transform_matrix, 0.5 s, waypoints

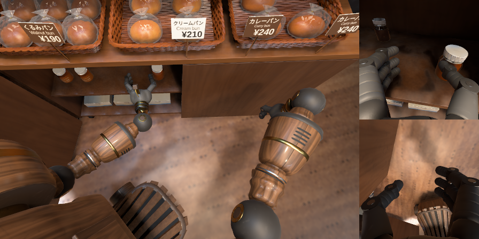R 692 -37 547, 0 0 -100, -23 -97 0, 60, tips 0 -40 145, 23 38 146, 0 38 146, -23 38 146. L 470 496 470, 55 81 -21, 83 -56 0, 74, tips 0 47 145, 23 -45 146, 0 -45 147, -23 -45 146. Camera 311 55 1254, 19 21 -96, 74 -68 0
right matrix: 0.974 -0.227 -0.002 0.692 -0.227 -0.974 0.000 -0.037 -0.002 0.001 -1.000 0.547; gripper: 0.060; thumb: 0.000 -0.040 0.145; index: 0.023 0.038 0.146; middle: 0.000 0.038 0.146; ring: -0.023 0.038 0.146
left matrix: 0.120 0.826 0.550 0.470 0.169 -0.563 0.809 0.496 0.978 -0.004 -0.208 0.470; gripper: 0.074; thumb: 0.000 0.047 0.145; index: 0.023 -0.045 0.146; middle: 0.000 -0.045 0.147; ring: -0.023 -0.045 0.146

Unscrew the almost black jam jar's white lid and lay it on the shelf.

right matrix: 0.974 -0.227 -0.002 0.692 -0.227 -0.974 0.000 -0.037 -0.002 0.001 -1.000 0.546
left matrix: 0.111 0.844 0.525 0.433 0.171 -0.537 0.826 0.687 0.979 -0.002 -0.204 0.443; gripper: 0.075; middle: 0.000 -0.046 0.147; ring: -0.023 -0.045 0.147
